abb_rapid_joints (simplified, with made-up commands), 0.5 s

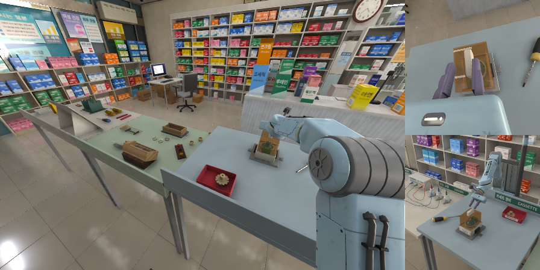R joints -20 30 -2 83 -68 21 -113, 750 173 200, 87 -1 -49, -2 -100 0, 32. Torso joints 579. Base. Camera 20 226 552, 75 39 -53, 46 -89 0
MoveAbsJ [-20.1,30.2,-2.3,82.6,-67.6,20.6,-113.1], v10, fine, tool0;
g_MoveTo 32.1;
Set_torso [579.3];
Set_base [0.0,0.0,0.0];

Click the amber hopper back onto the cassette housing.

MoveAbsJ [-19.1,23.0,1.5,86.1,-64.4,25.7,-120.0], v150, fine, tool0;
